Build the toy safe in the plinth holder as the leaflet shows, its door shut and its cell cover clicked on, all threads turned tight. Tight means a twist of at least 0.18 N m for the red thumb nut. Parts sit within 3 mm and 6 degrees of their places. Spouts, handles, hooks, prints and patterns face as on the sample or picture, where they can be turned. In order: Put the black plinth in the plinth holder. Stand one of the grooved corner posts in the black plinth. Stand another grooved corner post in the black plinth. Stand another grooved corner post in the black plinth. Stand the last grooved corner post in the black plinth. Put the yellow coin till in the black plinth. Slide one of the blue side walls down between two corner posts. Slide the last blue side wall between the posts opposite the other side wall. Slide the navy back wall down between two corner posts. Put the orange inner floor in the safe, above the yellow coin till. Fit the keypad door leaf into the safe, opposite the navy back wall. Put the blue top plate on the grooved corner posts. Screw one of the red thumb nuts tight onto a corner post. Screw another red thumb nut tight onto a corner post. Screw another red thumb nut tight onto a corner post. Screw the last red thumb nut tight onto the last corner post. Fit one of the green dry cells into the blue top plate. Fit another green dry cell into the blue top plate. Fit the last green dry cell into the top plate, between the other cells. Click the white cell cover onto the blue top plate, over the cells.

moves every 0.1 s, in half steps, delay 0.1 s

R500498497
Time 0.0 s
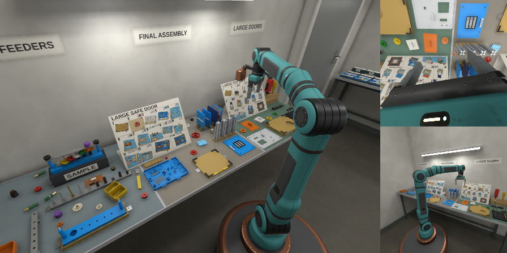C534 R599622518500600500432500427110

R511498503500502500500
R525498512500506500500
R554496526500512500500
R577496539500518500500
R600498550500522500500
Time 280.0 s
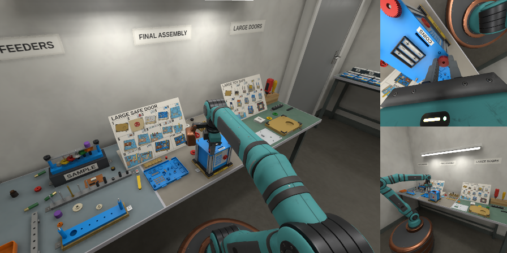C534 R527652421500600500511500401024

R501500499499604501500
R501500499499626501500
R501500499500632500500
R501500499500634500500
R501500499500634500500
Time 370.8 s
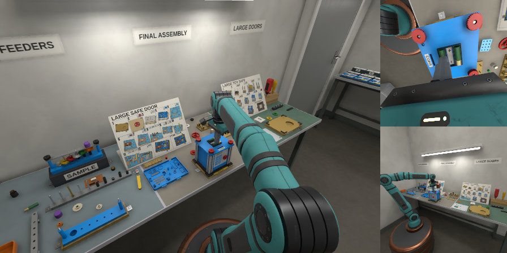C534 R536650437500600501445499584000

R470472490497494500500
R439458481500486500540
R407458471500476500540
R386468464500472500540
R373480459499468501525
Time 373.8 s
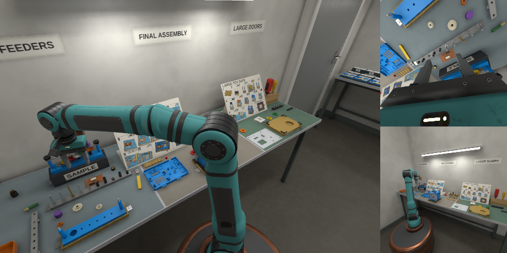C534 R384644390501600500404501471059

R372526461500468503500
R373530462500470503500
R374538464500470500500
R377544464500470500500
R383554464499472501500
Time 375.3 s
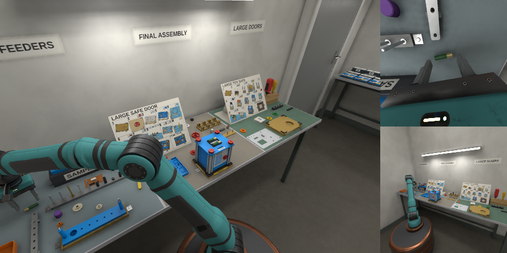C534 R328684372500600500428500431059

hold
hold
hold
hold
R503494500
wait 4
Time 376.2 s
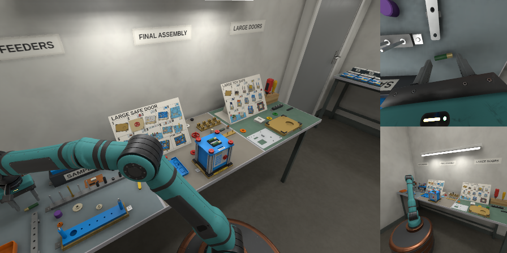C534 R329684373500600500428500431059

R501510501
R501522501
R501528501
R501524501
R501514501
hold
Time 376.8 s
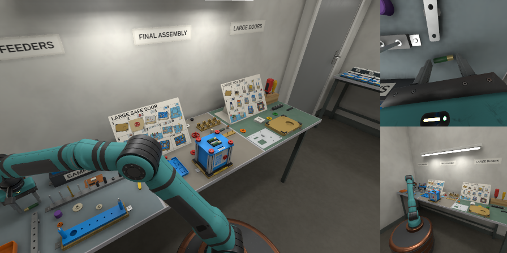C534 R328689373500600500428500431059

hold
hold
R503496500500500500460
R503496500500500500460
R503496500500500500460
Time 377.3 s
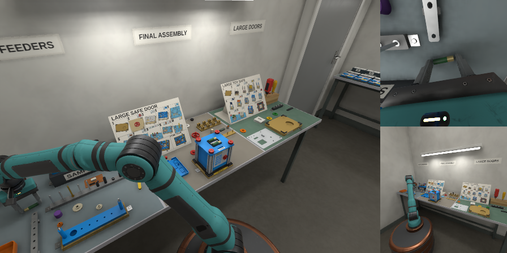C534 R328690373500600500428500431049

R503496500500500500490
R503496500500500500490
R503496500500500500490
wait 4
R503480500
R503460500
R506430500
R511410503
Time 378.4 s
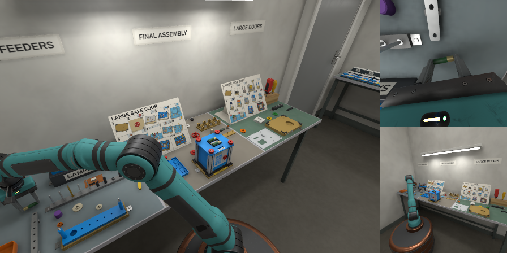C534 R329686373501600500428500431049

R527392507
R541382513
R563382519
R582388526500502500500
R600404531
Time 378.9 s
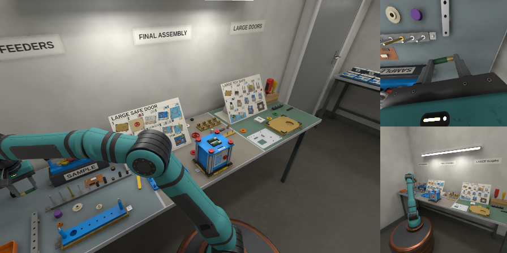C534 R336664376500600500427500431049

R611418534500504500500
R620434536
R624444538500504500500
R628454539
R631462542500504500500
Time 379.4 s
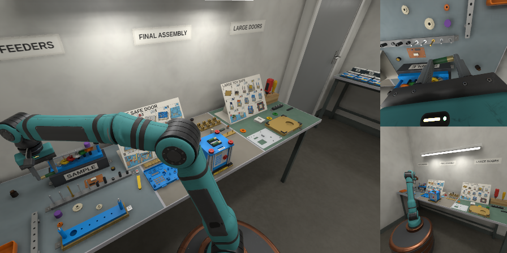C534 R360648383500600500426500433049

R633470541
R634474542500504500500
R634480542
R634484542501504499500
R635488541
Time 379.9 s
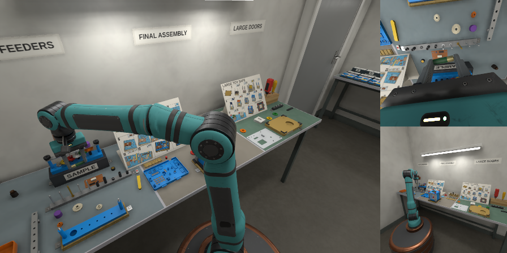C534 R390643394500600499424499435049

R635490541501504499500
R637494542
R637496542500504500500
R637496542
R635496541501504499500
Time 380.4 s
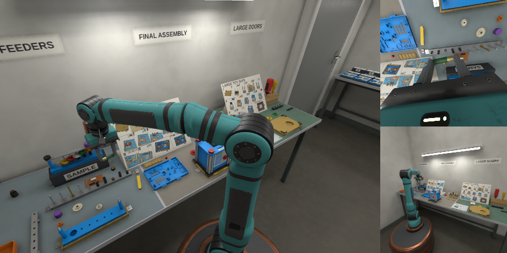C534 R419642403499600499422499437049

R634498542501504499500
R634498542501504499500
R634498542
R635498541501504499500
R635498541
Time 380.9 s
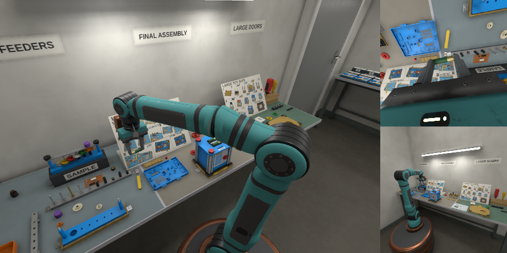C534 R444642412500600499421499439049

R635498541501504499500
R635498541
R634496542501504499500
R634496542
R635496544501504499500
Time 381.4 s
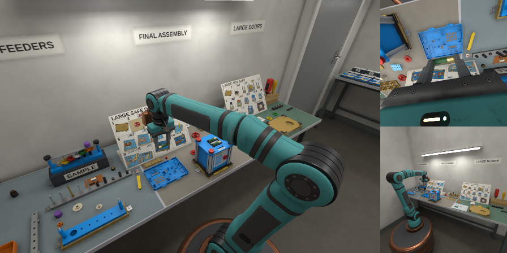C534 R473642421499600499419499441049

R635498544
R637498542501504499500
R635498541
R635498541501504499500
R634498542
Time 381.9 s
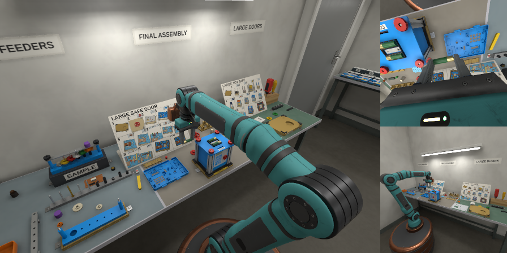C534 R504642431499600500418499443049

R635500544500504497500
R633504541
R624512538500504497500
R593524529
R561532519
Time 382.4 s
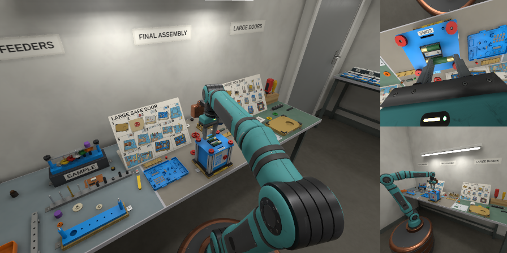C534 R530644440499600499416499446049

R530526510
hold
hold
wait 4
R500500497
hold
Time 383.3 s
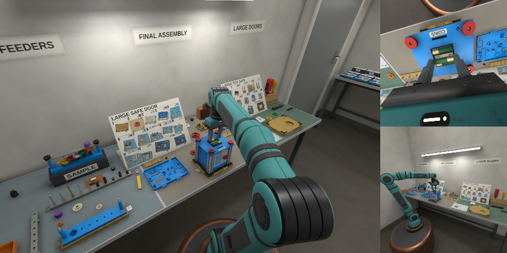C534 R533648441500600500416500446049

hold
hold
R500504497
R500510497
R501512499
R501512499
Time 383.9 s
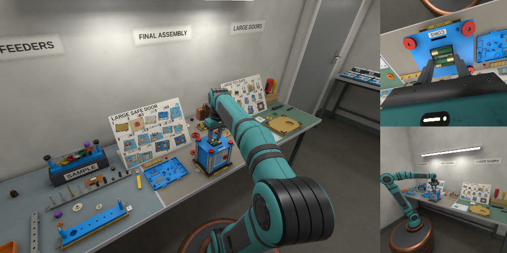C534 R533649441500600500416500446049

R501510499
R501508499
R501504499
hold
hold
R501500499500500500510
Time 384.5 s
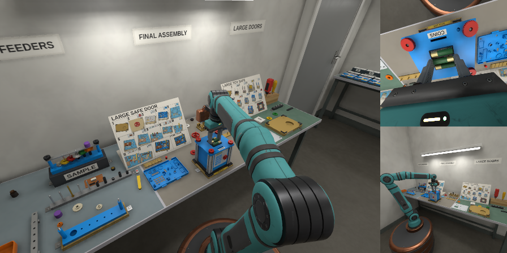C534 R533651441500600500416500446049

R501500499500500500506
hold
R501492499
R501484499
R501478499
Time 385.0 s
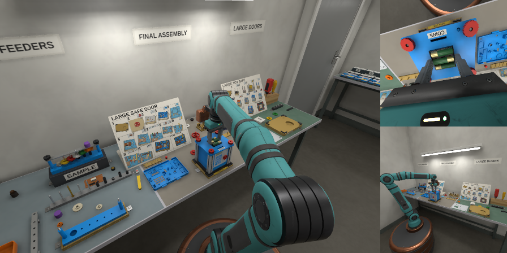C534 R533651441500600500416500446055

R503478497
R503484497
hold
hold
R501498499500500500460
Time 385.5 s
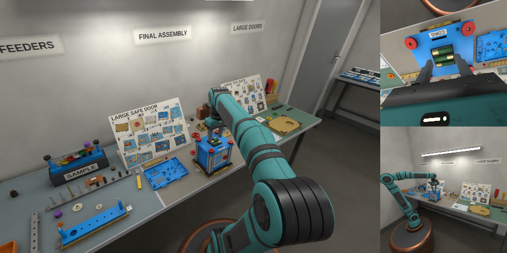C534 R533648441500600500416500446055

R501498499500500500460
R501498499500500500460
R501498499500500500477
hold
hold
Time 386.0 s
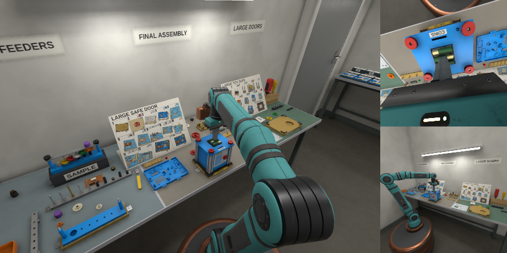C534 R533648441500600499416500446000

R501500499
R500506497
R500514497
R501520499
R501522499
R501522499
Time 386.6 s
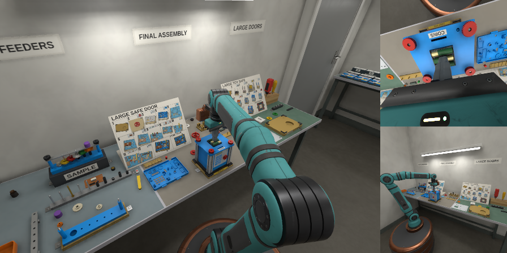C534 R533650441500600500416500446000

R501526499
R501528499500500500500
hold
hold
hold
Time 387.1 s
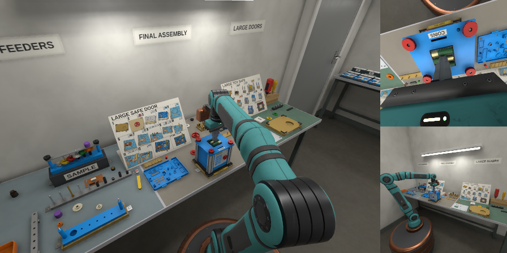C534 R533650441500600501416500446000

R501508499
R504490501499502499500
R514472514499512499500
R529460530500524500522
R543460544500536500500
R553470554500542500500
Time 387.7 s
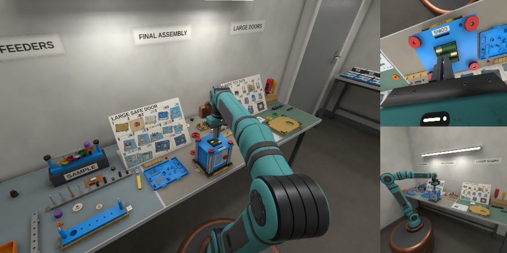C534 R536646444500600500412500453015

R557480558500546500500
R559486560500548500500
R557488558500548500500
R559490557500548500500
R557492558501548499500
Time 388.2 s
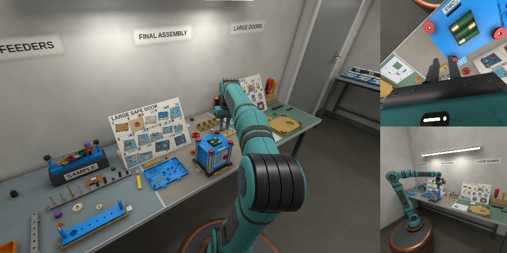C534 R549642458499600500401499489022

R557494558501548499500
R557494558501546499500
R557494558500546500500
R557494558500548500500
R557496558499548499500
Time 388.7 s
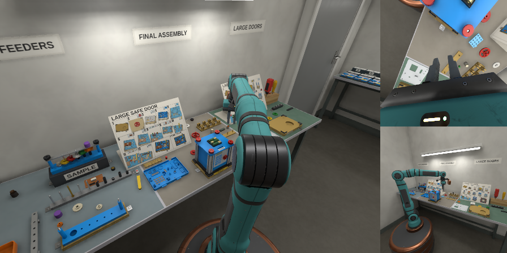C534 R561641472499600500403499525022

R557496558500548497500
R557496558501546499500
R556496557501548499500
R556496557501548499500
R557498558500548500500
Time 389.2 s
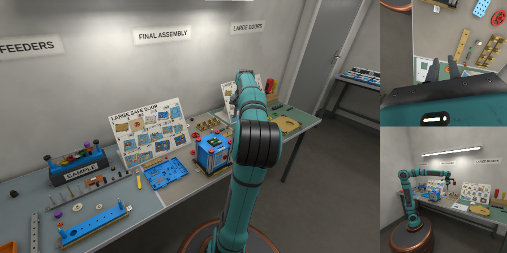C534 R572641483500600500416500554022

R557498558500546500500
R557496558500546500500
R556498557501548499500
R556498557501548499500
R556498557501548499500
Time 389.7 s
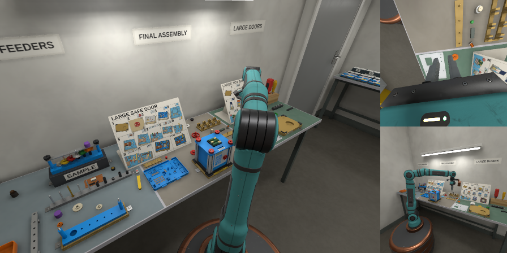C534 R585641498500600500443500582022

R557500558500548500500
R556502557500548500500
R557502558500548500500
R556502557500546500500
R556504557500546500500
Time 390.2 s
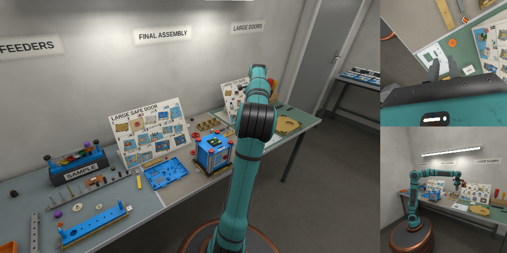C534 R597642511499600500475500597022

R556506557501546499500
R557510558501548499500
R557512558501548499500
R557514558500548500500
R557516558500548500500
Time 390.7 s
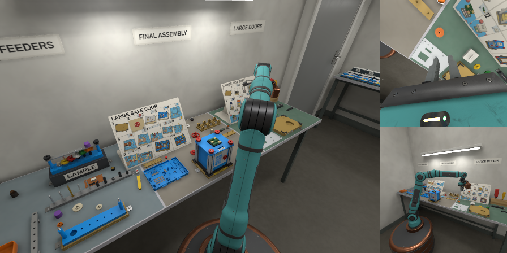C534 R609644524500600500510500599022

R557520558500548500500
R556522557500548500500
R556528557500548500500
R556532557500546500500
R556542557500546500500
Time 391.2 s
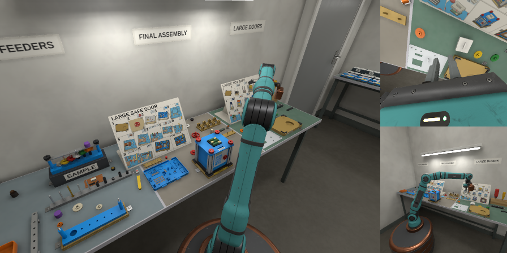C534 R621650538499600500545500589022

R556552557501546499500
R556568557501548499500
R553586554501544499500
R543602544500536500500
R531610531500526500500
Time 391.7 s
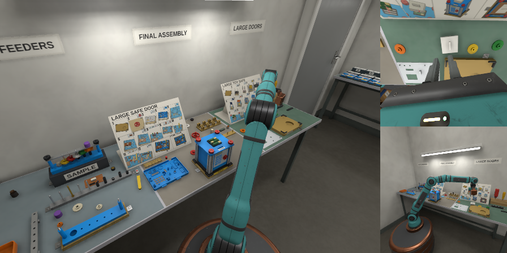C534 R632666550500600500571500570022

R517596517500516500500
R508572506
R503542500
hold
hold
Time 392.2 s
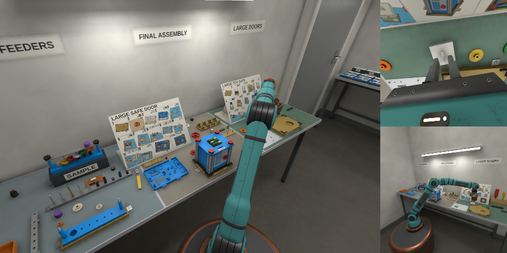C534 R634681552500600500576500565022

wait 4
R499496496
hold
hold
R500496497
hold
R500496497
hold
R500504497
R499518499
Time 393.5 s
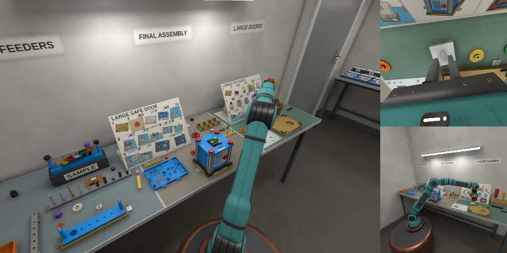C534 R634681552500600500576500565022

R499528499
R499532499
R500522497
hold
R500502497
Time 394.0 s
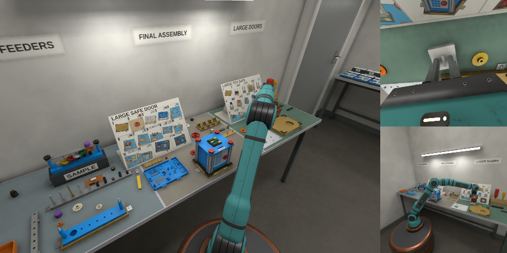C534 R634687552500600500576500565022

hold
R500498497500500500478
hold
hold
hold
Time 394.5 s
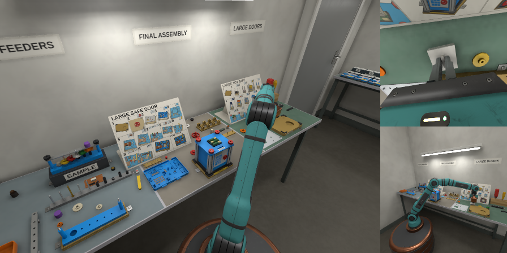C534 R634687552500600500576500565005

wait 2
R500480497
R500460497
R499432496
R496412493
R487392484500494500500
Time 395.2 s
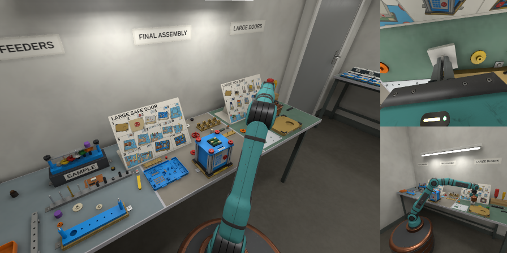C534 R634680552500600500576500565005

R476380473500490500500
R462378459500484500500
R451384444500480500500
R438398432500476500500
R429410422500472500500
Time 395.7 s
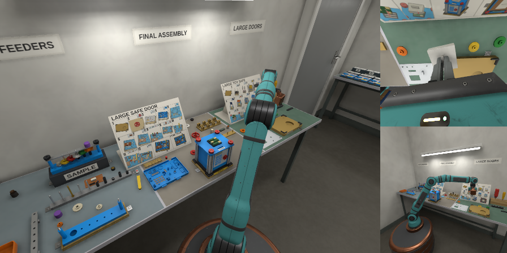C534 R627656545500600500569500572005

R422424414501468501500
R417438407500466500500
R415450404500466500500
R412458402500464500500
R408468400500464500500
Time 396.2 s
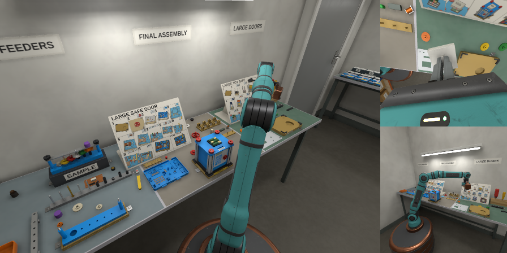C534 R612643528500600500553500585005

R408474397499464501500
R408480397499462501500
R408484397499462501500
R408490397500462500500
R408492397500462500500
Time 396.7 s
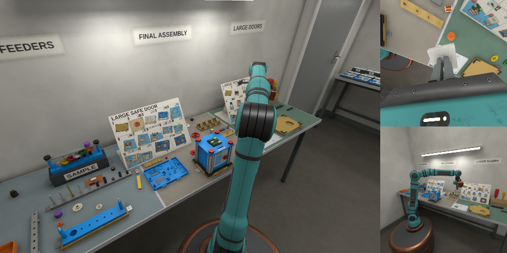C534 R593638507500600500527500596005

R408496397500462500500
R408496397501462501500
R408496397500464503500
R406496396499464501500
R406498396499462501500
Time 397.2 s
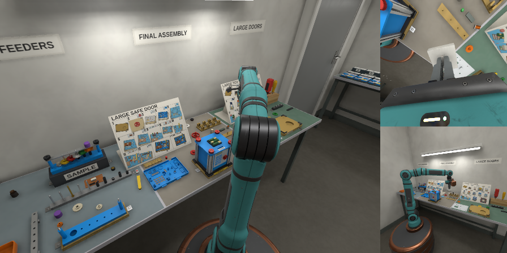C534 R573638485500600500499500600005

R406498396500462500500
R408498397500462500500
R408498397500462500500
R406500399499462501500
R406502399500464503500
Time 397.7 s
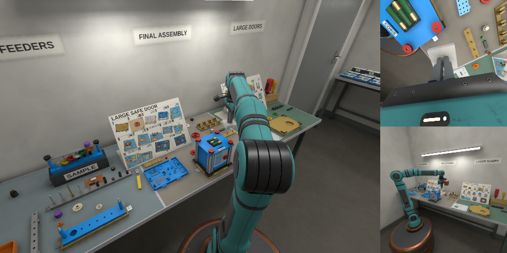C534 R554638463501600500472500596005

R410506400500464503500
R417512407500466503500
R437522430499474501500
R459528456499484501500
R482522479
